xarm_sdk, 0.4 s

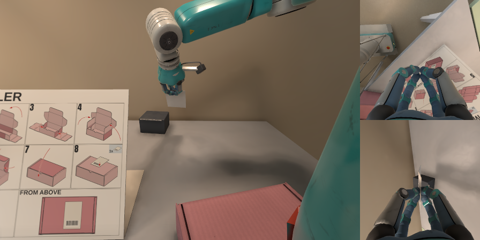R 497 -438 1021, 38 -54 -75, 28 84 -46, 0, tips 0 -7 123, 7 0 124, 0 7 124, -7 0 122. L 488 176 993, 16 -17 -97, 73 69 1, 4, tips 0 9 123, 9 0 124, 0 -9 123, -9 0 123. Base. Head -48 23. Camera 138 -69 1129, 61 -69 -39, -74 -67 0
right.set_servo_cartesian([496.6, -438.3, 1021.5, -148.6, 28.4, 177.6])
right.set_gripper_position(2)
right.move_thumb(0.0, -7.0, 123.3)
right.move_index(6.5, 0.0, 124.0)
right.move_middle(0.0, 6.8, 123.8)
right.move_ring(-7.3, 0.0, 122.4)
left.set_servo_cartesian([487.6, 176.2, 993.1, 179.6, 13.5, 133.2])
left.set_gripper_position(28)
left.move_thumb(0.0, 8.9, 123.3)
left.move_index(9.3, 0.0, 123.7)
left.move_middle(0.0, -8.7, 123.3)
left.move_ring(-9.4, 0.0, 123.5)
base.move(0.0, 0.0, 0.0)
head.move(-48.1, 23.0)

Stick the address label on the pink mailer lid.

right.set_servo_cartesian([496.6, -438.3, 1021.4, -148.6, 28.4, 177.6])
right.set_gripper_position(0)
right.move_thumb(0.0, -1.5, 120.3)
right.move_index(-2.9, 0.0, 118.5)
right.move_middle(0.0, -3.2, 117.8)
right.move_ring(2.3, 0.0, 116.8)
left.set_servo_cartesian([487.5, 176.2, 993.1, 179.6, 13.5, 133.2])
left.set_gripper_position(24)
left.move_thumb(0.0, 8.4, 123.2)
left.move_index(8.3, 0.0, 123.5)
left.move_middle(0.0, -8.2, 123.3)
left.move_ring(-8.8, 0.0, 123.3)
head.move(-49.4, 22.4)
